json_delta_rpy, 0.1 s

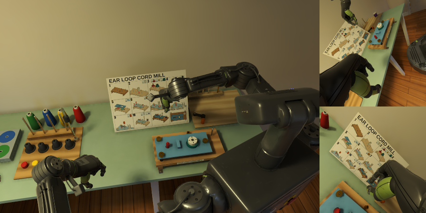R 497 49 1017, 1 1 -100, 98 -18 0, 0, tips 16 34 123, 17 55 123, 6 43 73, -10 41 65, -21 40 59. L 332 432 995, -1 -1 -100, -40 92 0, 25, tips 15 -19 125, 15 -74 125, 7 -44 74, -10 -40 66, -21 -39 60. Base. Camera -144 405 1770, 63 -32 -71, -48 -88 -3

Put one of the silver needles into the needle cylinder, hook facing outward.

{"right": {"position": {"x": 10.2, "y": -20.5, "z": 0.1}, "rotation": {"roll": -0.1, "pitch": -0.1, "yaw": -0.6}, "thumb": {"thumb_x": 0.8, "thumb_y": 7.1, "thumb_z": -1.8}, "index": {"index_x": 0.9, "index_y": -6.4, "index_z": -1.8}, "middle": {"middle_x": 0.1, "middle_y": -0.1, "middle_z": -2.8}, "ring": {"ring_x": -0.1, "ring_y": 0.0, "ring_z": -2.2}, "little": {"little_x": -0.3, "little_y": 0.0, "little_z": -2.3}}}
